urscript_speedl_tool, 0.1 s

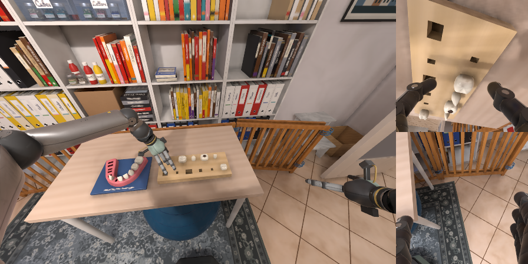R 505 479 255, 9 73 67, 100 -5 -8, 126, tips 0 -75 145, 23 74 147, 0 74 147, -23 74 147. L -166 588 466, 36 93 11, -33 2 94, 67, tips 0 43 145, 23 -103 129, 0 -41 147, -23 -100 131. Base. Camera 1441, 0 66 75, 100 0 0

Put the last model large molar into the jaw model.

speedl(in_tool([0.000, 0.000, 0.000, 0.00, 0.00, 0.00]), a=5) # right
rq_move(0) # right
set_thumb([0.000, 0.000, 0.000]) # right
set_index([0.000, 0.000, 0.000]) # right
set_middle([0.000, 0.000, 0.000]) # right
set_ring([0.000, 0.000, 0.000]) # right
speedl(in_tool([-0.180, 0.014, 0.094, 0.02, 0.00, 0.06]), a=5) # left
rq_move(119) # left
set_thumb([0.000, 0.000, 0.000]) # left
set_index([0.000, 0.000, 0.000]) # left
set_middle([0.000, 0.000, 0.000]) # left
set_ring([0.000, 0.000, 0.000]) # left
set_base([0.000, 0.000, 0.00])
